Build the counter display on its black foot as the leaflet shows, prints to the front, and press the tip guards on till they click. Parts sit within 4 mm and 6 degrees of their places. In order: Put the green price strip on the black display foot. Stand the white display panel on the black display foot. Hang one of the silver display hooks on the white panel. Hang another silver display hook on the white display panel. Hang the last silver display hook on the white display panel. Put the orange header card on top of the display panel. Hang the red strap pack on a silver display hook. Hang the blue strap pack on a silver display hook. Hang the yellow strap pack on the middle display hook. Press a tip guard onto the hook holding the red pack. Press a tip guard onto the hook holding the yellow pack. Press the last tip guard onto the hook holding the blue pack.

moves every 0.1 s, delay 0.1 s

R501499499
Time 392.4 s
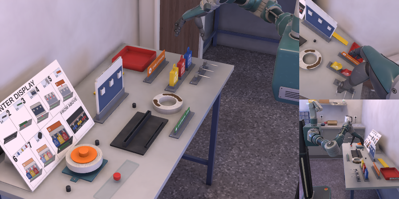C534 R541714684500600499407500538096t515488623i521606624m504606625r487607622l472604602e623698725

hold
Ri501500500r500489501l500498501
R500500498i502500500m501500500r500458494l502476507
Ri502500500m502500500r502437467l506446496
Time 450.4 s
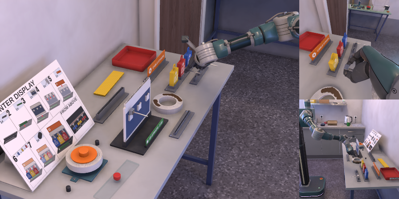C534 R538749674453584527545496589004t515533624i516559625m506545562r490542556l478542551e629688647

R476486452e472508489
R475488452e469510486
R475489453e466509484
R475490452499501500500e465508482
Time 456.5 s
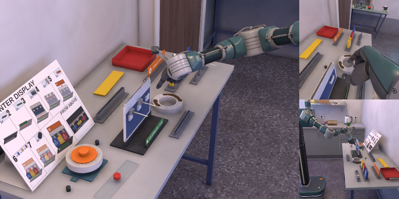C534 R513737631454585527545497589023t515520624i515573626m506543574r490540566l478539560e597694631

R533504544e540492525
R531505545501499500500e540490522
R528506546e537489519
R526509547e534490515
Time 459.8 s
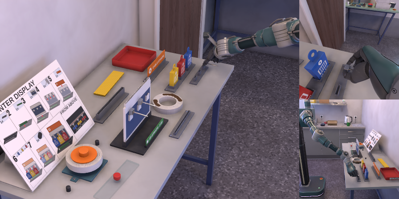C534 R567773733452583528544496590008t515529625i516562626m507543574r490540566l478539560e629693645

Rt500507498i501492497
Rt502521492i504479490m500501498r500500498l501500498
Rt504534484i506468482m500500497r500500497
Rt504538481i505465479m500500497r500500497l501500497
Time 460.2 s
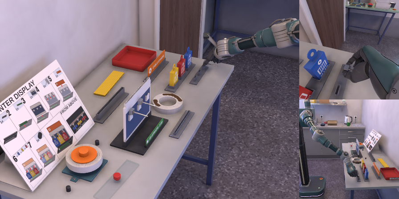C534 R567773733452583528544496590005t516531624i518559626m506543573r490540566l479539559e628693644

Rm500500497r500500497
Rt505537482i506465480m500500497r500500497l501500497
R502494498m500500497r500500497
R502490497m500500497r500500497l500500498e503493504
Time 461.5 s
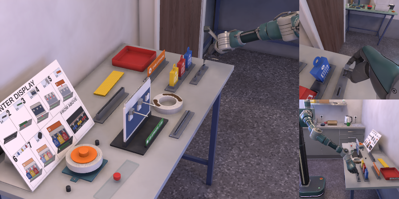C534 R567765733452583528544496590004t515533624i516559625m507545563r490541557l478541551e634687648

R493495484
R487491473
R482488463
R478487457499500500500
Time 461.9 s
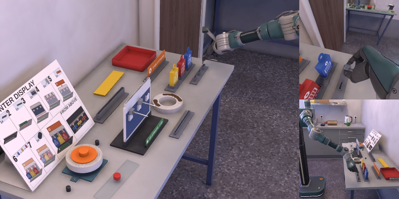C534 R564763727452583528544495589004t515533624i516559625m507545563r490542556l478542551e637686648

R476487454e498497502
R475486453499501501500e496498501
R476486453e494500500
R476486453
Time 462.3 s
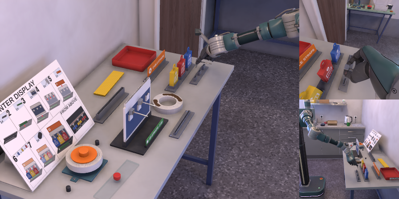C534 R554758709452583528545496589004t515533624i516559625m507545563r490542556l478542551e638684649

R475486453
R475486453
R476487453499500500500e482505496
R475487453e479505495
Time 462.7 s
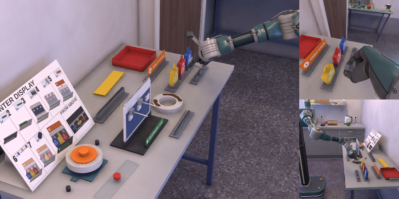C534 R543752689452583528545497589004t515533624i516559625m507545563r490542556l478542551e634686648

R475486454e477507493
R475487454500501501500e475508492
R475487454e472508490
R474488454e470508488
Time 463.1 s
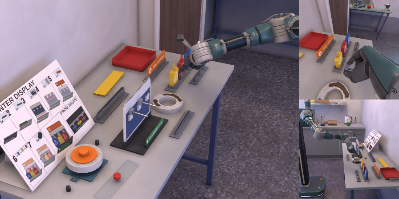C534 R533746670451583527546498589004t515533624i516559625m507545563r490542556l478542551e624689646

R474487454499500500500e469507486
R475487454e468507484
R475487454t507536482r500501500e467506482
R474487454e465505480
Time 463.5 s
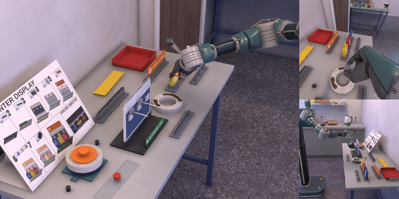C534 R522741651451583527547499589004t515533624i516559625m507545563r490542556l478542551e611692640

R474488455e465504478
R474489457500501501500e466503476
R474492462e468501475
R476496473
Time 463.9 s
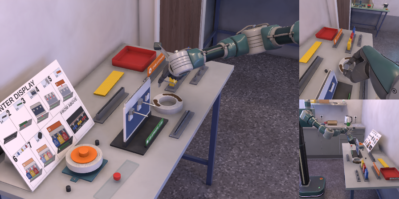C534 R510736632451583527547499588004t516532624i516558625m507545563r490543556l478542550e596694630

R479502484499500500500
R486505494
R492505499
hold
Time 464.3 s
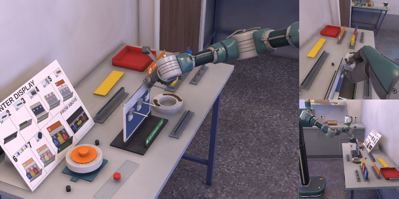C534 R501737624451583526548500588004t517532624i516558625m507545563r490543556l478542550e588694623

R500500499
hold
hold
R500499499501499500500
R501500499501497500500
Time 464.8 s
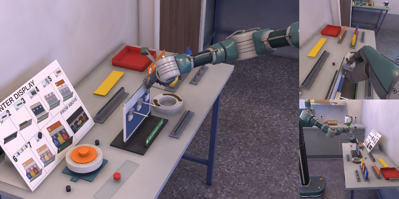C534 R500737624451583526547500588004t517532624i516558625m507545563r490543556l478542550e587694622

R501500499502496500500
R501500499502496499500
R501499499502496499500
R501499499501496499500
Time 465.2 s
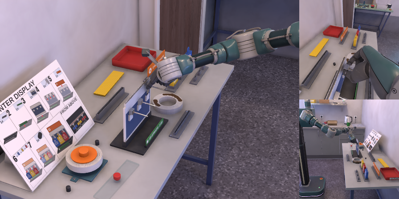C534 R500738625450583526543498590004t517532624i516558625m507545563r490543556l478542550e588694623

hold
hold
hold
R500500499
R499500499501500500500t504537482
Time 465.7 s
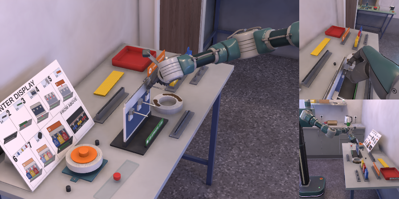C534 R500738625450583524540497592004t517532624i516558625m507545563r490543556l478542550e589694624

R499501499
R498502500
R499503500
R499504499501499500500
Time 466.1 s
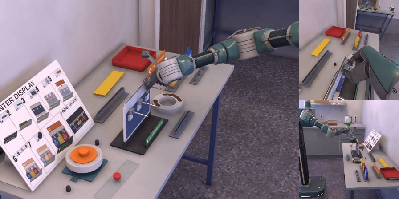C534 R500738625450583525540496592004t516533624i516558625m507545563r490543556l478542550e588694623

R499506499
R500507499
R500509499
R501510499
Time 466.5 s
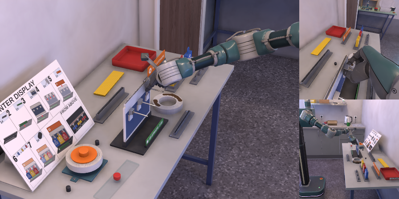C534 R499741625450583525539495592004t516532624i516558625m507545563r490543556l478542550e588695623

R501509499
R501506499
hold
hold
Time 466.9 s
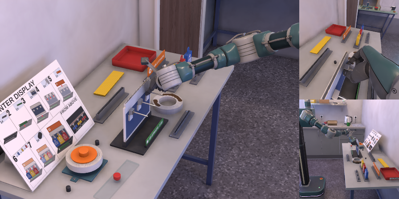C534 R499745625450583525539495592004t516532624i516558625m507545563r490543556l478542550e589697621

hold
hold
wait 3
Rt501520493i503481492
Rt500501500i500499500
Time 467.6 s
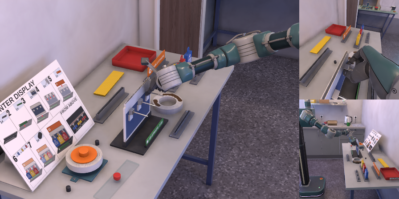C534 R499745625450583525539495592004t516532624i516558625m507545563r490543556l478542550e589697621

Rt500499500i500501500
Rt500499500i500501500
Rt500499499i500501499
Rt500498499i500502499
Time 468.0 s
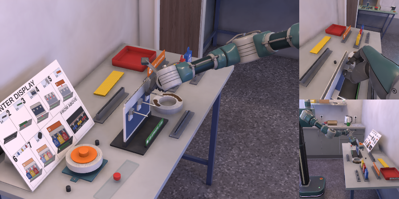C534 R499745625450583525539495592008t516530624i516561626m507545563r490543556l478542550e589697621

Rt500495500i500506500m500500502r500499504l500499503
Rt500496500m500499507
Rt499499500m500500505r500498507l501498506
Rt499501500m500500503l501499503
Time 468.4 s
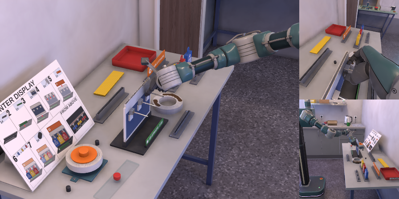C534 R499745625450583525539495592014t516526624i516566625m507544566r490542559l478541553e589697621

Rm500500502r500501503l501498503
Rr500500502l501499503
Rm499500502r500500502
Rm499500502
Rm500500502r500499501
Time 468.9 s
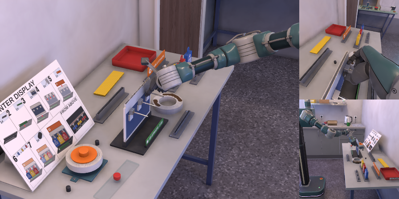C534 R499745625450583525539495592014t515527624i516567625m506544571r490541565l479539559e589697621

R501498499m500500502l500500501
R503495498m500500502e500496503
R505489497m500500502e501494506
R508483495e503494507
R509481494e503495507
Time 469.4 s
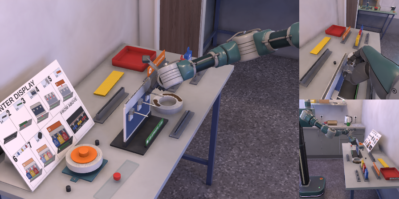C534 R500742625450583525539495592014t515527624i516567625m506543574r490540566l479539560e589695623

R508483495
R505489496
hold
hold
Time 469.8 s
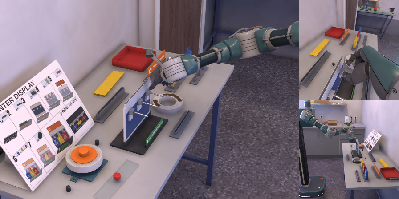C534 R503736623450583525539495592014t515527624i516567625m506544574r490540566l479539560e590694625

hold
R501499499
Ri499500500
Rt500496501i500505501m500500504
Rt500484502i501517502m499505523
Rt500471501i505528501m497528544
Rt500469499i506527499m498548544
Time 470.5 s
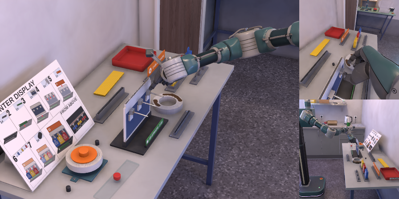C534 R503736623450583525539495592023t515521625i516574627m507543582r490540566l479539560e590694625

Rt500477497i506521497m501555525
Ri504511497m503533506
Rm502517500
Ri501502499m501506499
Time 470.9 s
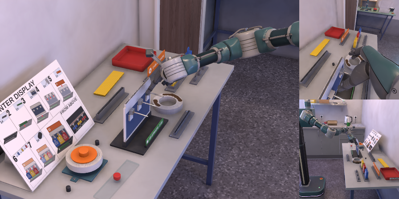C534 R503736623450583525539495592096t515490624i523604625m505600626r490540566l479539560e590694625

Rt500502501i501497501m500497500
R502499502500498499500t500507501i500492500m500489499
R505498507501495498500t500512501i500490500m500488500
R508496514502491497500t500513501i500491499m500488500
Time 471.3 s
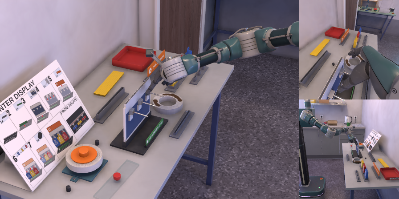C534 R503736624450583525538495592094t515490624i524599626m506599625r490540566l479539560e591694626

R511495520502488496500i500490499m500488500
R513495524502486494500i500489500m500488500
R514495526503484493500t500503498i500487500m500488500e527484526
R514495526503483493500t500507499i500487500m500488500e528482525
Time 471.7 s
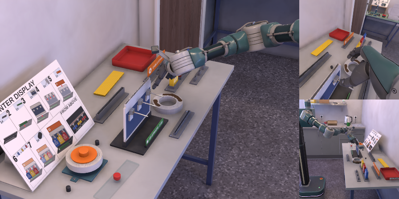C534 R508735632452586519522491597065t515504625i523585625m506584625r490540566l479539560e599690634

R514494526502484494500t500510500i500488500m500488500e530483523
R514494526502484494500t500511500i500490500m500495500e530484520
R513495526503484493500t500511500i500495500m500495500e529484517
R513495524503484494500t500511500i500497500
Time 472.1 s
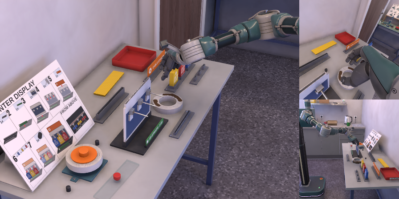C534 R513733644457589511497486599041t515514625i523570625m506570625r490540566l479539560e612683644

R511495521502486495500t500504500i500499500m500499500
R509496516502490496500t501509498i500494499m500494498r500500499l500501499
R506497510501493497500t500502500i500499500m500499500r500500501l500501500
R503498504t500505500i500498500m500499500r500501500
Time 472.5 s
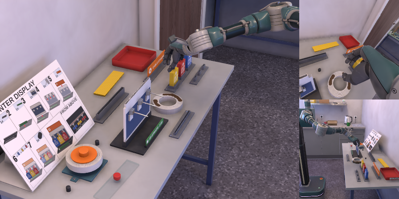C534 R518731653462592507476483596027t515524624i523566625m506566625r490540566l479539559e622678649

Rt501515496i499494498m500494498r500501498l500500498
Rt500501500i500501500m501500500r500500499l500499500
Ri501504501m500503501r500499501
B501499500
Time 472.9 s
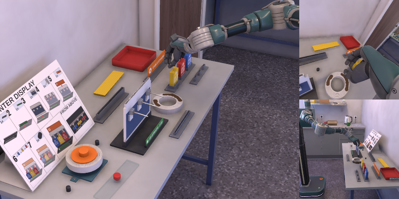C534 R519731654463593505473484595012t516535622i523561624m506562624r490541565l478539558e623677650

Rr500500501 B506496500
B515490500
B526482500
B536475500
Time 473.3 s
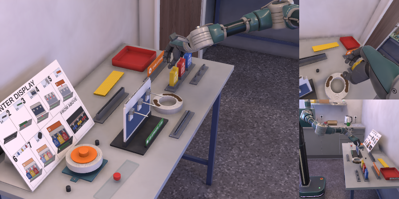C534 R518731656463593506473483595024t515527624i524566626m506567625r490540566l478538559e622677653

R499502501 B543470501
B546468501
B547468500
B545470500
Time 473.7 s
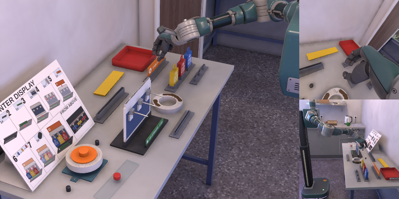C534 R506732675463593505473484595024t515527624i524566626m506567625r490540566l478539559e610677670

B540473500
B532478501
B523484500
B512491500
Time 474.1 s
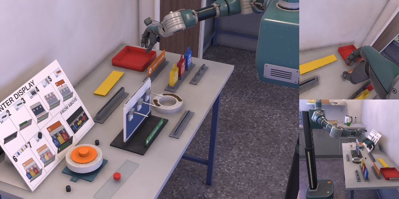C534 R495732693463593505473484595024t515527624i524566626m506567625r490540566l478539559e599677688

hold
hold
hold
hold
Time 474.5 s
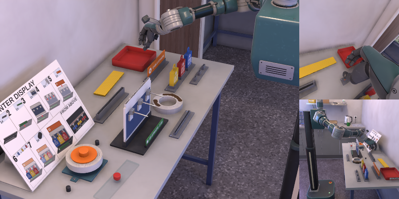C534 R493731696463593506473483595024t515527624i524566626m506567625r490540566l478539559e598677692

hold
hold
hold
hold
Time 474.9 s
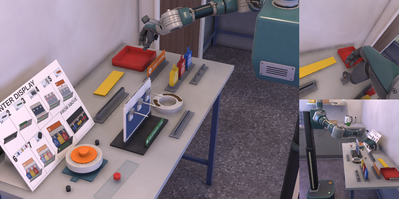C534 R493731696463593505473484595024t515527624i524566626m506567625r490540566l478539559e598677691

R502501502501498499500
R503504507501495498500
R506508513502490497500
R509511518503486495500
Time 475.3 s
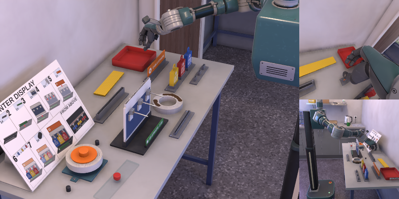C534 R494732697465593505469483594024t515527624i524566626m506567625r490540566l478539559e599677692

R510513521503484494500
R510514523503484494500
R510515523504483494500
R510515523504483494500
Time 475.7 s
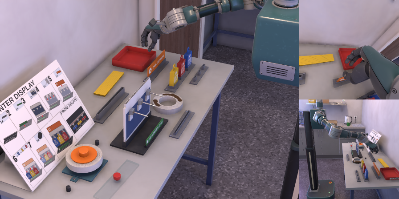C534 R498738706472596502448483584024t515527624i524566626m506567625r490540566l478539559e605674694

R510515523504483494500
R511515523503483494500e502492502
R511515523503483494500e498491502
R510514523504483494500
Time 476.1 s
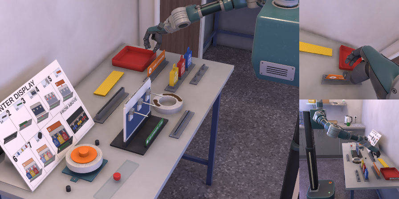C534 R502746717481598501427485566024t515527624i524566626m506567625r490540566l478539559e608672694

R510515522504483494500
R509516520503484495500
R507518515503488496500
R505519509503492497500
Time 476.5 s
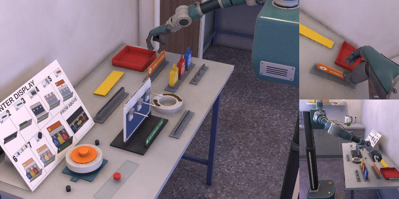C534 R506753727489599502412489546024t515527624i524566626m506567625r490540566l478539559e605670695

R503517503501495499500
R502512499
R501506498
hold
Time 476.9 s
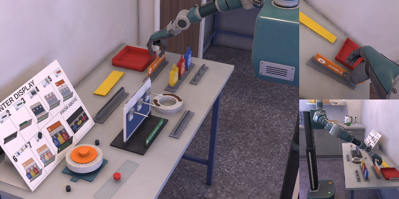C534 R508760731491600503408490539024t515527624i524566626m506567625r490540566l478539559e601673693

hold
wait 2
R501498497
R501498495
hold
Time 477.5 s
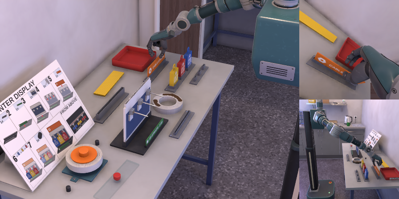C534 R507761730491600503408490539024t515527624i524566626m506567625r490540566l478539559e601673693

hold
hold
R501501497t500505500i500495500m500496500
R501505497501500499500i500494500m500495500
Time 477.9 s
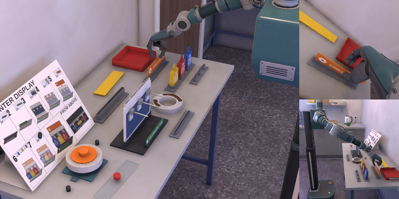C534 R508761730491600503408490539024t515527624i524566626m506567625r490540566l478539559e601673693

R500510497t500505500i500494500m500495500
R500513498t500504500i500494500m500495500
R501512498t500504500i500494500m500495500
R501509497t500504500i500493500m500495500
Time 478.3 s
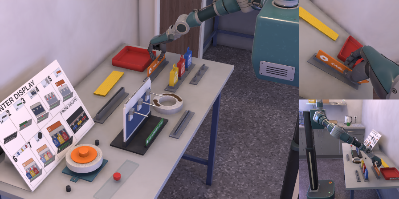C534 R507766730492600503408491538010t515534624i524558626m506560625r490540566l478539559e599676692

R501504497t500504500i499493499m500495500
Rt500504500m500495500
Rt500504500i500498499m500495500
Rt500503499i499497499m500499499
